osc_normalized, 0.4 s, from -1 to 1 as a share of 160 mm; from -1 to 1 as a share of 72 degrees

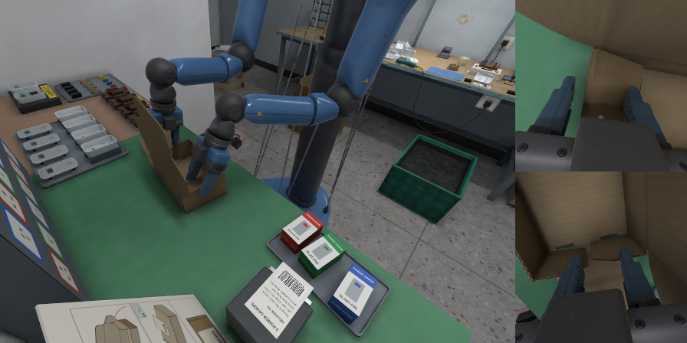R 529 -118 79, 14 0 -99, 99 0 14, 44. L 532 90 76, 50 0 -86, 0 -100 0, 60. Base. Camera 708 524 542, -49 -55 -67, -78 62 6

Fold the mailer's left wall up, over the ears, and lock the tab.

[0.000, 0.000, 0.000, 0.000, 0.000, 0.000, 0.05, 0.001, 0.051, -0.179, 0.000, 0.000, 0.002, 0.46, 0.000, 0.000, 0.000]
